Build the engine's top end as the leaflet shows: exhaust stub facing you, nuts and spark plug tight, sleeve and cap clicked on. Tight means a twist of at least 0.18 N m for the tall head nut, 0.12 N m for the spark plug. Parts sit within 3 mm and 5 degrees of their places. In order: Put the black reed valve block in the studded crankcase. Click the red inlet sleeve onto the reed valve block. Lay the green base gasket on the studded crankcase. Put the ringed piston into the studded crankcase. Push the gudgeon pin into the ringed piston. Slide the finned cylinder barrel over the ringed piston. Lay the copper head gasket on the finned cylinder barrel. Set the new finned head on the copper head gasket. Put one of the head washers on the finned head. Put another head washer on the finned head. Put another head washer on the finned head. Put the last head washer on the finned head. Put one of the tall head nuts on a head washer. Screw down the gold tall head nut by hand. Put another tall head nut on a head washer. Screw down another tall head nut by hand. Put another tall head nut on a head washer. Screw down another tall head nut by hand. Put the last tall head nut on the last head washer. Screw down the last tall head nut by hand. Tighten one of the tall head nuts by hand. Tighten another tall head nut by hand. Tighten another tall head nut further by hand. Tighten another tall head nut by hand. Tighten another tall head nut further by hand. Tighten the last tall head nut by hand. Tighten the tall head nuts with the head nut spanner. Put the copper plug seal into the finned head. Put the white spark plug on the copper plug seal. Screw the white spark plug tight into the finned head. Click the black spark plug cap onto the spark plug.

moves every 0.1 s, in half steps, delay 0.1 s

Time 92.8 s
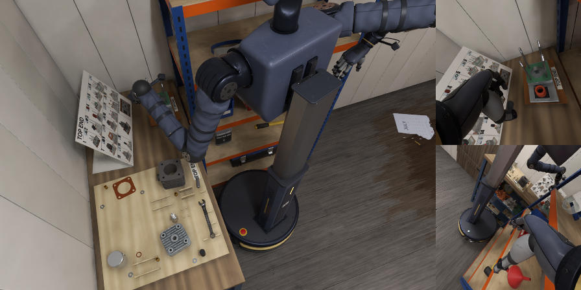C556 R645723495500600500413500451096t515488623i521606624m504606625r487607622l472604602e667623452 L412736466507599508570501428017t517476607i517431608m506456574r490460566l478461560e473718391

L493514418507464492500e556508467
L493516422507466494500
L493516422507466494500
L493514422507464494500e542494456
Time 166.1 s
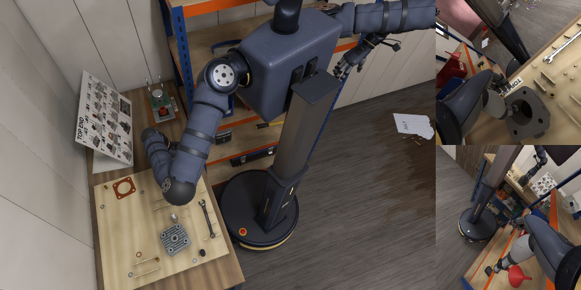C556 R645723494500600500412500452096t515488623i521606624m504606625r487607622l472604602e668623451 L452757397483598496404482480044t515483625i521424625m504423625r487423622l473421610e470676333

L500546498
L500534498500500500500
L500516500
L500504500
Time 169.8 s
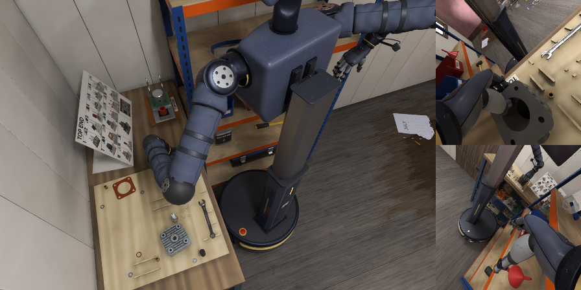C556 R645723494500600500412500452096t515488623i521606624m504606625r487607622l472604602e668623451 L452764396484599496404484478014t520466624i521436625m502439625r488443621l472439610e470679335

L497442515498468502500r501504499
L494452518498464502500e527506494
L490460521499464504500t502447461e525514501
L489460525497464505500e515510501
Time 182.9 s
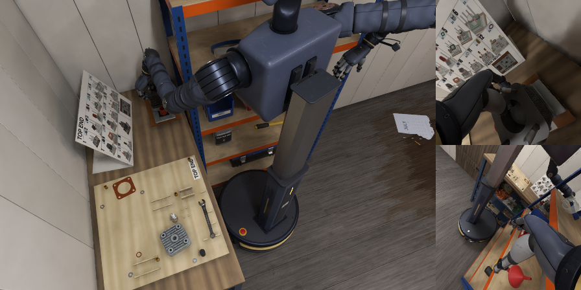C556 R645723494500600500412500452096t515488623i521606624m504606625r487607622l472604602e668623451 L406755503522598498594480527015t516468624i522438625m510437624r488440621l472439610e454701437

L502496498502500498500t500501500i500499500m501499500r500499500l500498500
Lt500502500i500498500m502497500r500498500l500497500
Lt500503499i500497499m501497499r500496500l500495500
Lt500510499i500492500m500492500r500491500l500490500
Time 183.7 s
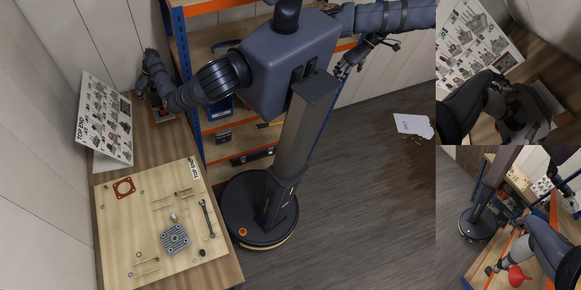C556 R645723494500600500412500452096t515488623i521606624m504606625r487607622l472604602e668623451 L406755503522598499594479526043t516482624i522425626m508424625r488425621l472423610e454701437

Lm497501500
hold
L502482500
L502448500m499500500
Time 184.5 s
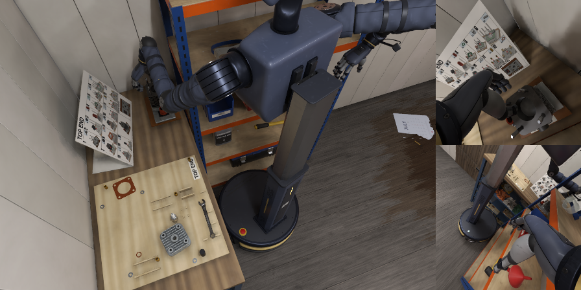C556 R645723494500600500412500452096t515488623i521606624m504606625r487607622l472604602e668623451 L406736503521598499594480526042t515482624i521425625m504425625r488424621l472422610e451699437

L489460433500528500500
L487486407498530502500
L486500392501530504500
L487504390500530502500
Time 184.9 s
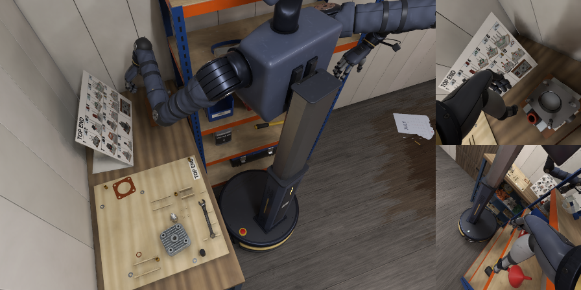C556 R645723494500600500412500452096t515488623i521606624m504606625r487607622l472604602e668623451 L404729487519598495598482507042t515482624i521425625m504425625r488424621l472422610e446702422

L490506392500528502500
L492506393501526504500
L494506391503524503500
L494508391503524503500e510474364
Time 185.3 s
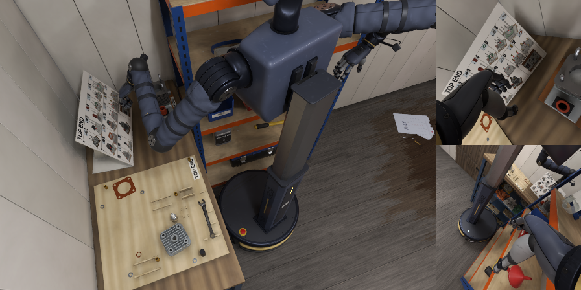C556 R645723494500600500412500452096t515488623i521606624m504606625r487607622l472604602e668623451 L402730463514599492598485486042t515482624i521425625m504425625r488424621l472422610e445704394

L492508391503526503500
L492508391503526503500
L494510391503526503500
L494512391503526503500
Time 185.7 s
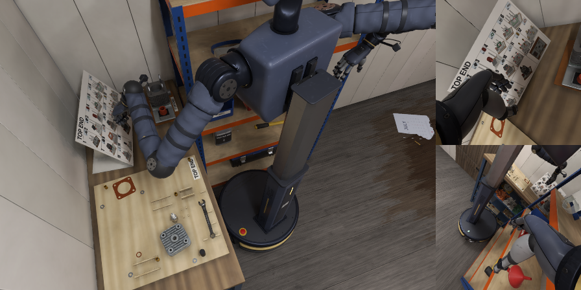C556 R645723494500600500412500452096t515488623i521606624m504606625r487607622l472604602e668623451 L400732439510599492594488467042t515482624i521425625m504425625r488424621l472422610e450696365

L494514391503526503500
L492516391503526503500
L488522392503526503500
L484530395505528503500
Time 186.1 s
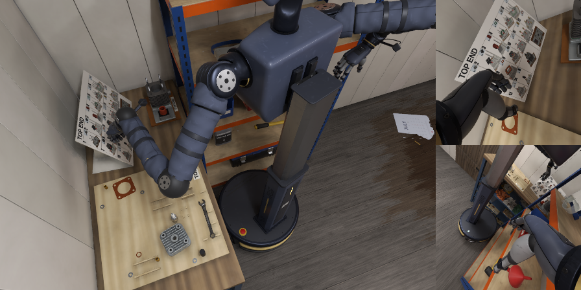C556 R645723494500600500412500452096t515488623i521606624m504606625r487607622l472604602e668623451 L399735416506600494585492448042t515482624i521425625m504425625r488424621l472422610e463687344

L479540400505530503500
L471550406505532505500
L464564422507532505500e500486492
L457578446507532505500e479514517
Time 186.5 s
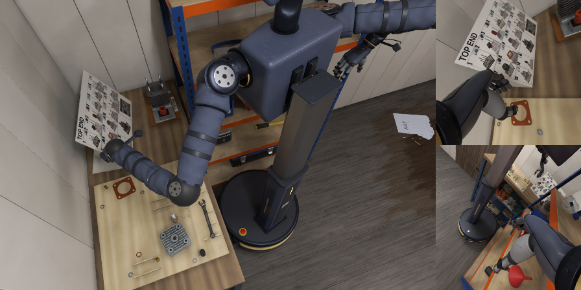C556 R646723494500600500412500452096t515488623i521606624m504606625r487607622l472604602e668623451 L394744394502600497571497430042t515482624i521425625m504425625r488424621l472422610e473680334

L455584471505530503500
L456580494504526501500
L464568506502522502500
L474554510500518502500
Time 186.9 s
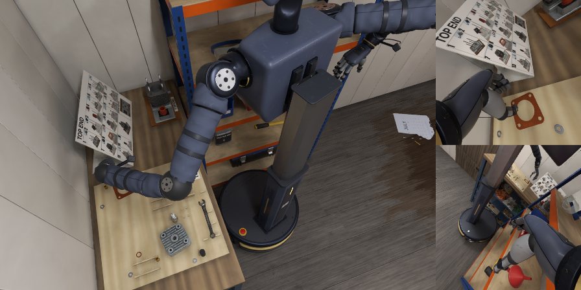C556 R645723494500600500412500452096t515488623i521606624m504606625r487607622l472604602e668623451 L384762389501600502555501417042t515482624i521425625m504425625r488424621l472422610e466685341

L485534507500514502500
L495514503
hold
L502500500
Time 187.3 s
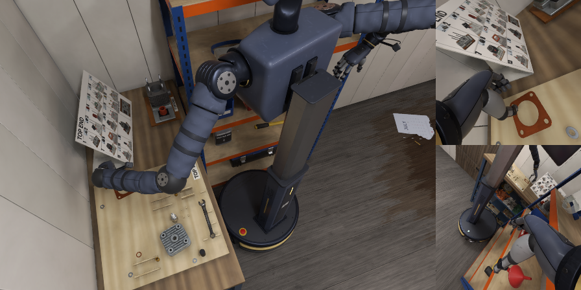C556 R645723494500600500412500452096t515488623i521606624m504606625r487607622l472604602e668623451 L381768391500600502548502413042t515482624i521425625m504425625r488424621l472422610e461691348

hold
hold
hold
L498502502
hold
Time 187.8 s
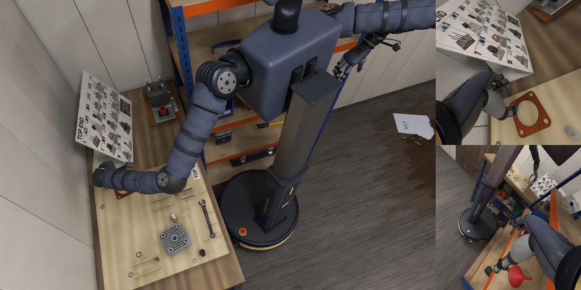C556 R645723494500600500412500452096t515488623i521606624m504606625r487607622l472604602e668623451 L381768391500600502549502413042t515482624i521425625m504425625r488424621l472422610e461691348

L498502500
hold
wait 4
Lt500501501i500499501
Lt500507502i499491502m500509497r500506498l500501499
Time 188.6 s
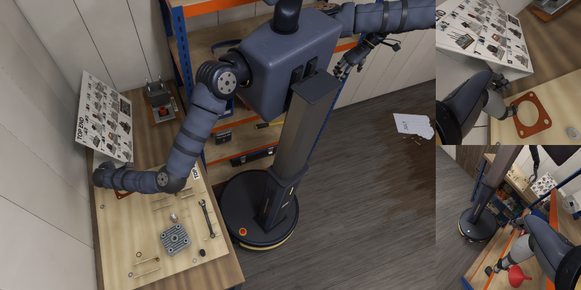C556 R645723494500600500412500452096t515488623i521606624m504606625r487607622l472604602e668623451 L381769391500600502549502413042t515482624i521425625m504425625r488424621l472422610e461691349

Lt500517502i497481501m501522480r501522488l503516496
Lt500524499i495475498m502529461r502532468l506534481
Lt500522497i496480496m502520457r502527454l506535460
Li497490497m501508476r502511462l504519458
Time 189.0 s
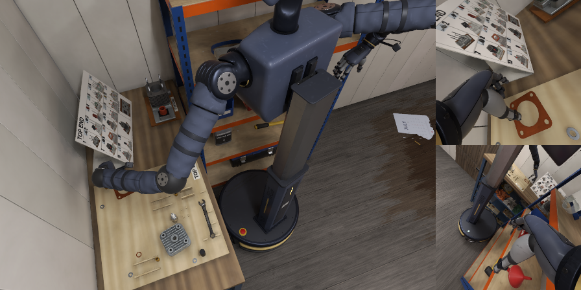C556 R645723494500600500412500452096t515488623i521606624m504606625r487607622l472604602e668623451 L381769391500600502549502413061t515503625i517400626m505453594r489454597l477451597e461691349

Lm500501489r501502480l501504476
Lm500500496l500500492
Lr500500498
L502502502t500492501i500509501r500500498l500499496
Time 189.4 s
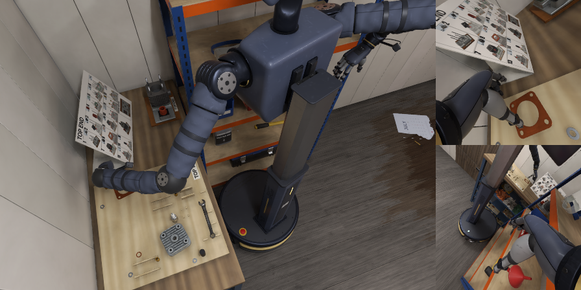C556 R645723494500600500412500452096t515488623i521606624m504606625r487607622l472604602e668623451 L381769391499600502549502413071t515512623i515395624m506457575r490460568l479462563e461691349

L504510501t500489501i500512501l500499497
L507516503t500487500i500512500
L507518503t500489497i500513490
L504516501t500488490i501514483
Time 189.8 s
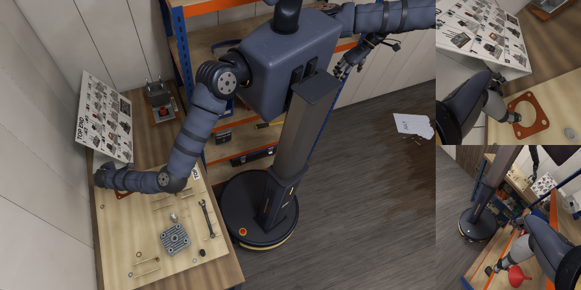C556 R645723494500600500412500452096t515488623i521606624m504606625r487607622l472604602e668623451 L382771391499600502548502413051t515499624i515409625m506457575r490460566l479461560e461692349

L504518501t500487484i501511485
L507518503t500491486i501509492
L507518503t501489492i501510498
L504518501t501490497i501505499
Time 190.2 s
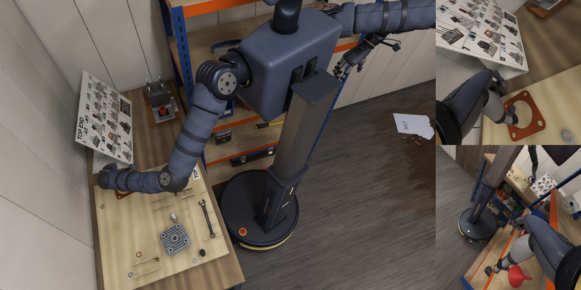C556 R645723494500600500412500452096t515488623i521606624m504606625r487607622l472604602e668623451 L383775392500600502548502413027t516484608i516426608m506457575r490460566l479461560e462694351

L502518500t501495499i501505500
L500518500
L500518500
L500518500t500499500
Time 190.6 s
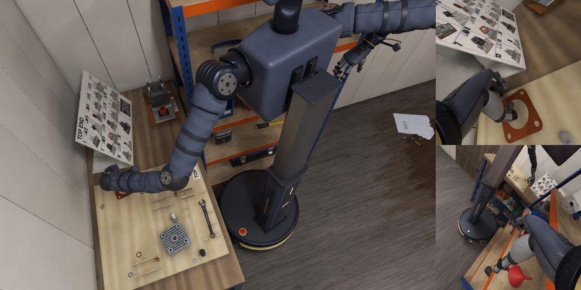C556 R645723494500600500412500452096t515488623i521606624m504606625r487607622l472604602e668623451 L384779392500600502549502413017t517477606i518432608m506457575r490460566l479461560e462696353

L500518500t500497500
L500514502t500497500
Lt500498499i500504499m500500499r500500499l500500499
L500502500t500499500i499500500r499500500l500500499
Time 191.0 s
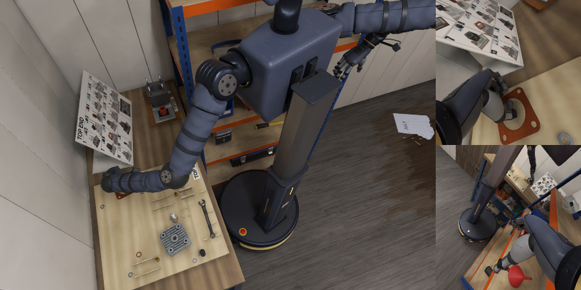C556 R645723494500600500412500452096t515488623i521606624m504606625r487607622l472604602e668623451 L384782392500600502549502413014t517474606i518433608m506457575r490460566l479461560e461698356

Ll501500500
Lm500500501r500500501l500500501
Li500498500
hold
hold
Lt501501501
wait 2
Li500501500
L500502500
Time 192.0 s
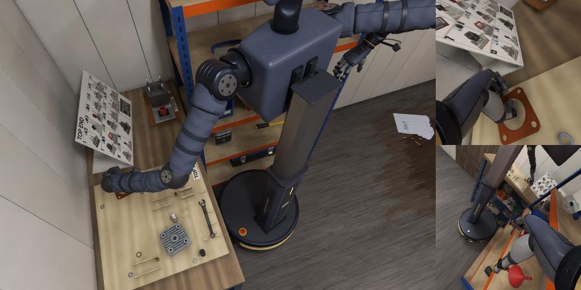C556 R645723494500600500412500452096t515488623i521606624m504606625r487607622l472604602e668623451 L384782392500600502549502413014t517473606i517433607m506457575r490460566l478461560e461698356

hold
hold
Lt500501500
hold
hold
L500504500t500501501
hold
Lt500501501i500500501
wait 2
Lt500496500i500505500
Lt500495500
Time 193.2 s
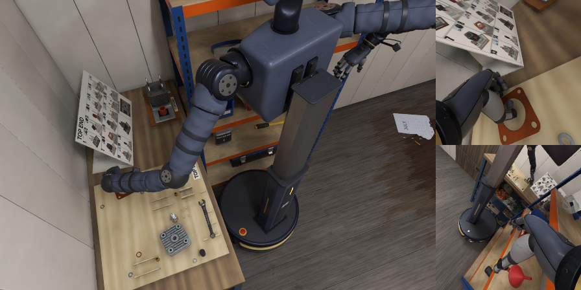C556 R646723494500600500412500452096t515488623i521606624m504606625r487607622l472604602e668623451 L384782392499600502549502413014t517474606i518433608m506457575r490460566l478461560e461698356

Li500505500
Li500505500
Lt500498500
Lt500498500i500504500
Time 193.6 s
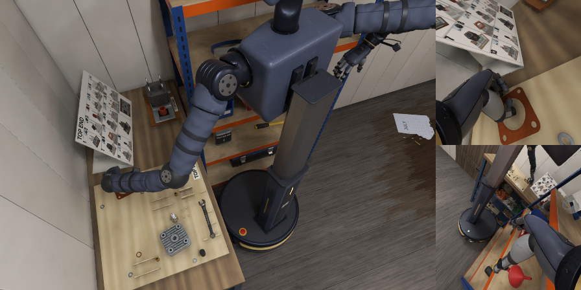C556 R646723494500600500412500452096t515488623i521606624m504606625r487607622l472604602e668623451 L384782392499600502549502413007t517469606i518439607m506457575r490460566l478461560e461698356

Lt500497501i500504501
Lt500496501i500504501
Lt501499499i500501499m500500499r500500499l501500499
Lt501495497i501504497m500500497r500500497l501500498
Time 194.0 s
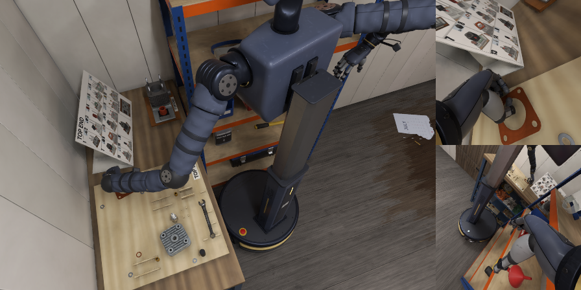C556 R646723494500600500412500452096t515488623i521606624m504606625r487607622l472604602e668623451 L384782392499600502549502413003t517468607i518442608m506457575r490460566l478461560e461698356

Lt501493495i501507495l501500497
Lm500500497r500500497
Lm500500497r500500497l501500497
L500500500m500500497r500500497
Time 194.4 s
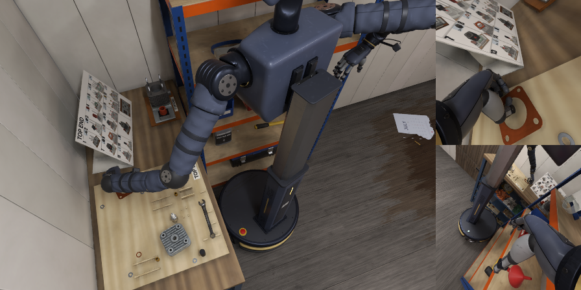C556 R645723494500600500412500452096t515488623i521606624m504606625r487607622l472604602e668623451 L384782392499600502548502413003t517467606i518441607m506457571r490460563l479461557e461698356

L500498500m500500497r500500497l500500498
L500494500m500500497r500500497l500500498
L500486500
L498466498m500500497r500499498l500499498
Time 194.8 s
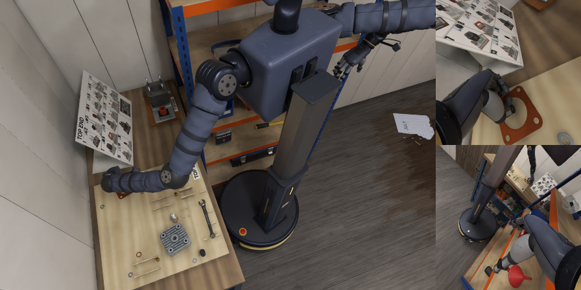C556 R645723494500600500412500452096t515488623i521606624m504606625r487607622l472604602e668623451 L384782392500600502549502413003t518467606i518441607m506457567r491460560l479461554e461698355

L500442498
L502418500
L504400499t500493496m500499498r499499499l500499499
L508392498500502500500
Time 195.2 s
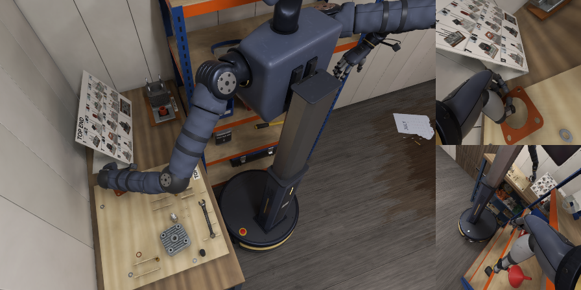C556 R645723494500600500412500452096t515488623i521606624m504606625r487607622l472604602e668623451 L384770392499600502549502413003t518467606i518442607m506457565r491460558l479460552e463692348

L513392495500504500500
L523396493500506500500m500499499r500499499l500499499
L531398493500508498500
L548408493500510498500e543486472
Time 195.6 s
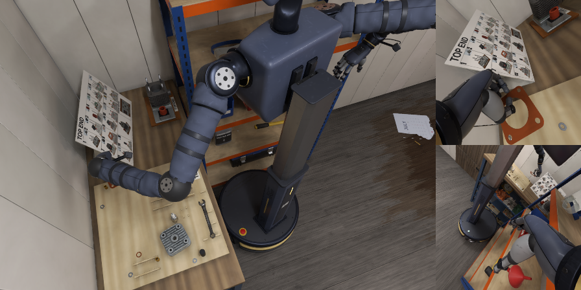C556 R645723494500600500412500452096t515488623i521606624m504606625r487607622l472604602e668623451 L387747391498600501546502411003t518467607i518442607m506455563r490459557l478459552e466681337

L567420497502512498500i501507497r500498499e563522488
L582444510502514498500e570544503
L588470535500514500500e559536505
L580490562500514500500
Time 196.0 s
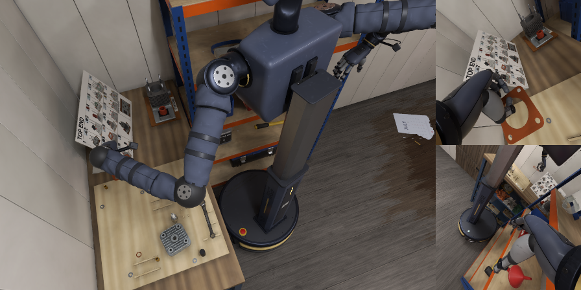C556 R645723494500600500412500452096t515488623i521606624m504606625r487607622l472604602e668623451 L400729391499600502538502408004t518467607i518442607m506455562r490457556l478458551e479683334

L564500582500512498500
L546502596500508498500
L532502604
L520500608502504500500
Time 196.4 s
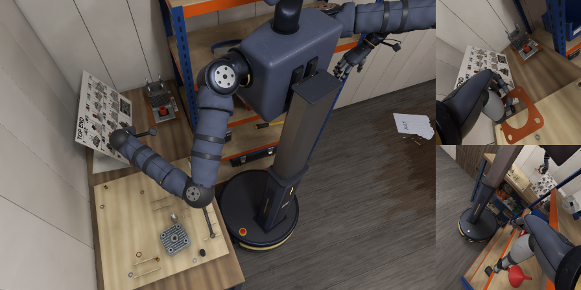C556 R646723494500600500412500452096t515488623i521606624m504606625r487607622l472604602e668623451 L415728408499600501531501405004t518467607i518442607m506455562r490457556l478458551e482686335

L515498609
L508496609
L504496610
L502496610
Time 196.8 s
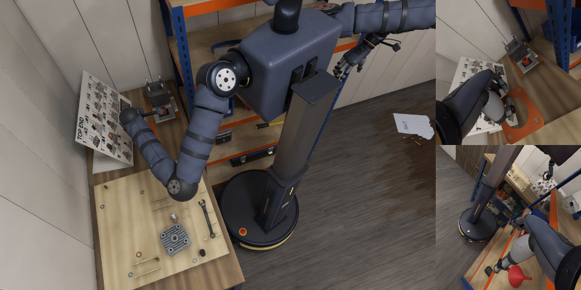C556 R645723494500600500412500452096t515488623i521606624m504606625r487607622l472604602e668623451 L418728431499600501529501404004t518467607i518442607m506455562r490457556l478458551e468689343

L500496609
L496496610e439528585
L494496610500498500500e450534597
L494498610e462536605
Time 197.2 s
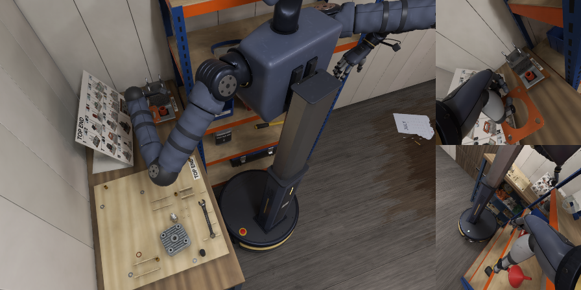C556 R645723494500600500412500452096t515488623i521606624m504606625r487607622l472604602e668623451 L417728455499600501529501404004t518467607i518442607m506455562r490457556l478458551e452693358

L494500610
L494502610502498500500
L494502610
L494504610
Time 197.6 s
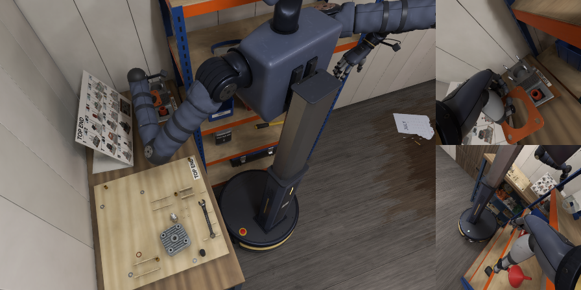C556 R645723494500600500412500452096t515488623i521606624m504606625r487607622l472604602e668623451 L416728479500600501530501405004t518467607i518442607m506455562r490457556l478458551e445700382

L492508608500498502500
L492512602t500492494
L494514594
L497518577
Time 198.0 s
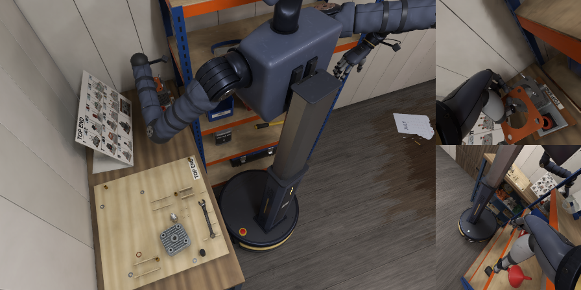C556 R645723494500600500412500452096t515488623i521606624m504606625r487607622l472604602e668623451 L413729502499600501532501405004t518467607i518442607m506455562r490457556l478458551e443702405

L499522558502500500500
L498518537
L500508516
hold
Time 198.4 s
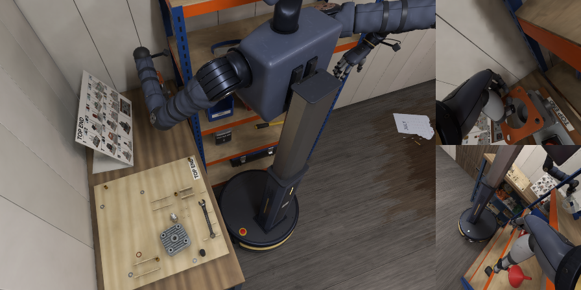C556 R645723494500600500412500452096t515488623i521606624m504606625r487607622l472604602e668623451 L413733515499600501531501405004t518467607i518442607m506455562r490457556l478458551e444701418

hold
hold
hold
hold
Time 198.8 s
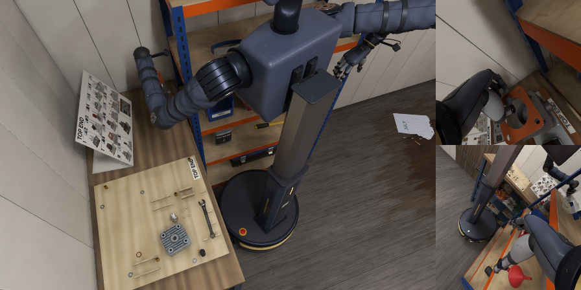C556 R645723494500600500412500452096t515488623i521606624m504606625r487607622l472604602e668623451 L412733516499600501532502405004t518467607i518442607m506455562r490457556l478458551e444701418

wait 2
L500504500495504495500
L500510500489508488500
L498512502489510488500
L498510502492508492500
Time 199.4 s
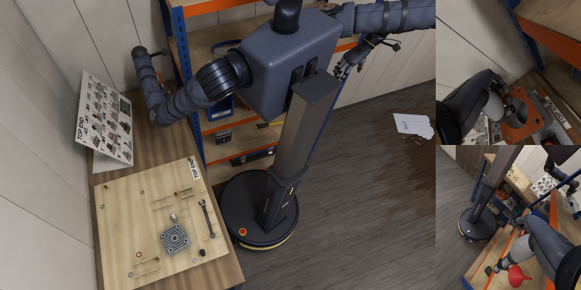C556 R645723494500600500412500452096t515488623i521606624m504606625r487607622l472604602e668623451 L413735516504600497528495404003t518467607i518441608m506455562r490457556l478458551e444700420

hold
hold
hold
hold
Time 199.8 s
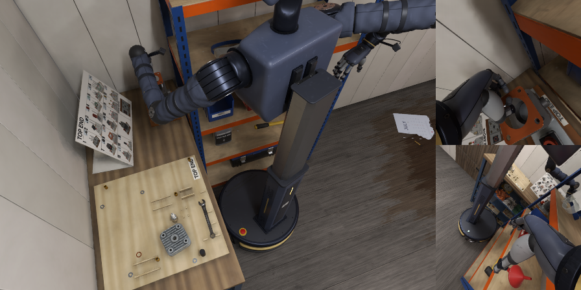C556 R645723494500600500412500452096t515488623i521606624m504606625r487607622l472604602e668623451 L413736516507600494525492404003t518467606i518441608m506455562r490457556l478458551e443699422

L500500500
hold
hold
hold
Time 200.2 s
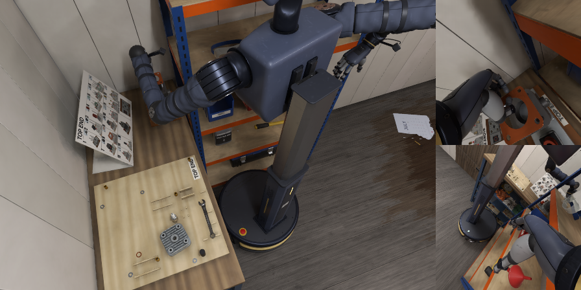C556 R645723494500600500412500452096t515488623i521606624m504606625r487607622l472604602e668623451 L413736516507600494525492404003t518467606i518441608m506455562r490457556l478458551e443699422

L500502500
L500504500
L500506502
L500506502
L500506500
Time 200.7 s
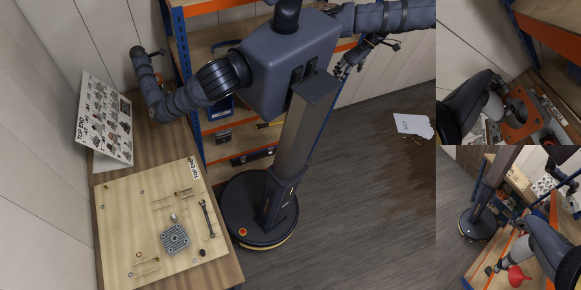C556 R645723494500600500412500452096t515488623i521606624m504606625r487607622l472604602e668623451 L413737516507600494525492404003t518467606i518441608m506455562r490457556l478458551e443699423

L500506498
L500506498
L500504500
L500504500
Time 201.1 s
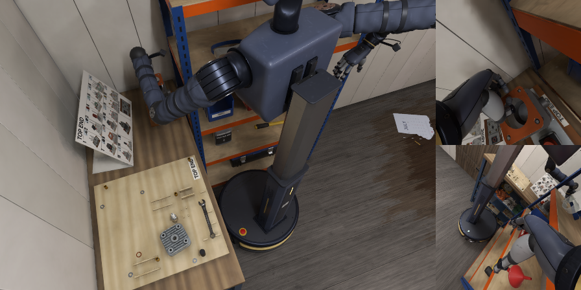C556 R645723494500600500412500452096t515488623i521606624m504606625r487607622l472604602e668623451 L413738516507600494525492404003t518467606i518441608m506455562r490457556l478458551e443699422

L500504500
hold
hold
L500500500
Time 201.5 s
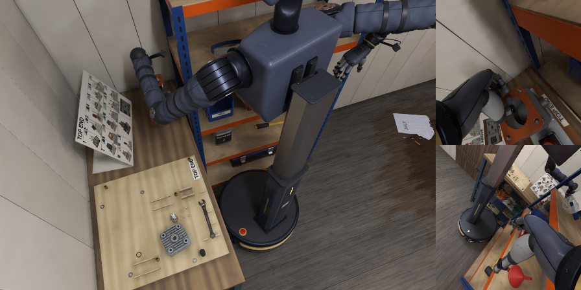C556 R645723494500600500412500452096t515488623i521606624m504606625r487607622l472604602e668623451 L413739516507600494525492404003t518467606i518441608m506455562r490457556l478458551e444699422

hold
hold
hold
hold
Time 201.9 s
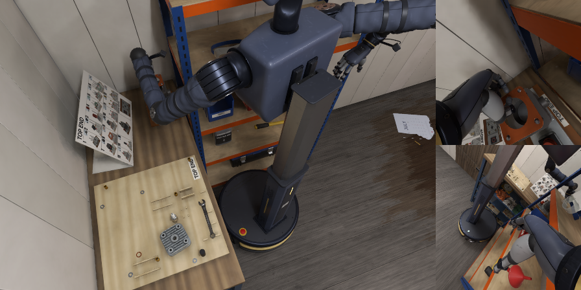C556 R645723494500600500412500452096t515488623i521606624m504606625r487607622l472604602e668623451 L413739516507600494525492404003t518467606i518441608m506455562r490457556l478458551e444699422

Lt499492495
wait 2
L500508500
L500518500
L500524500
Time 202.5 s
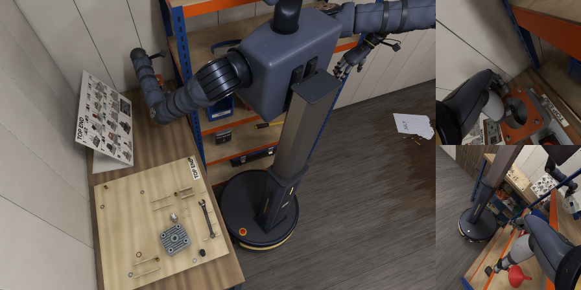C556 R645723494500600500412500452096t515488623i521606624m504606625r487607622l472604602e668623451 L413739516507600494525492404003t517467607i518441608m506455562r490457556l478458551e444700422

L498520500
L500512500502500500500
hold
hold
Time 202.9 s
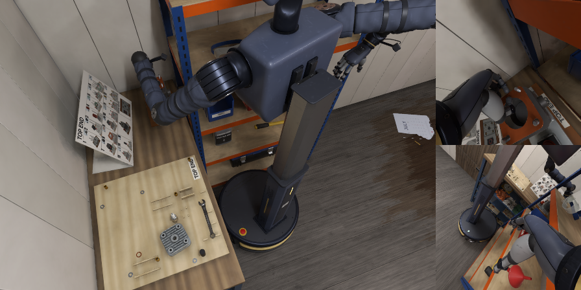C556 R645723494500600500412500452096t515488623i521606624m504606625r487607622l472604602e668623451 L413743516507600495525493404003t517467606i518441608m506455562r490457556l478458551e445701422

hold
Lt499494496i501505498
Lt500498498i501502499
Lt500501500i500499500
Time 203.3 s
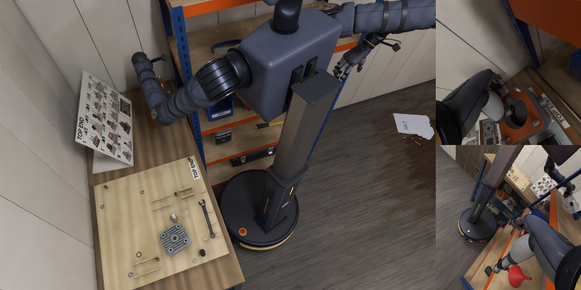C556 R645723494500600500412500452096t515488623i521606624m504606625r487607622l472604602e668623451 L413744516507600495525493404003t517467606i518441608m506455562r490457556l478458551e445701422

Lt500503500i500498500
Lt500508502i499492500m500501503r500501502l500501501
Lt499509500i498489500m500501506r500504504l501503503
L500500500r500501505l500501504
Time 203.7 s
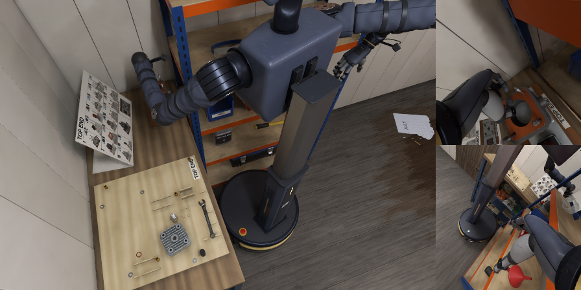C556 R645723494500600500412500452096t515488623i521606624m504606625r487607622l472604602e668623451 L413744516507600495525493403011t517472607i518436608m506456564r490457557l478459552e445701422

Lm500500506r500501503l500501503
Lt500501500m500500506r500499504l500499504
hold
Lm500500503r500499503
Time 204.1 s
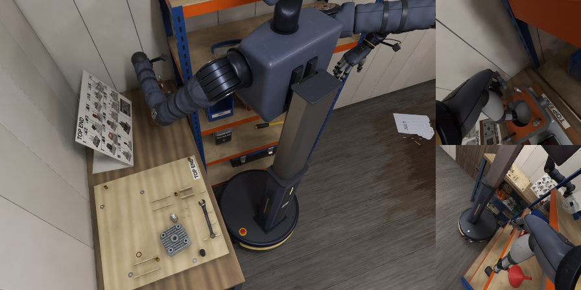C556 R645723494500600500412500452096t515488623i521606624m504606625r487607622l472604602e668623451 L413744516507600495525493403019t517477606i517430608m506456572r490459562l478460557e445701422

Lr500500502l500500501
hold
Lr500501501l500501501
hold
Lr500501501
Ll501500501
L500494500
L500466500
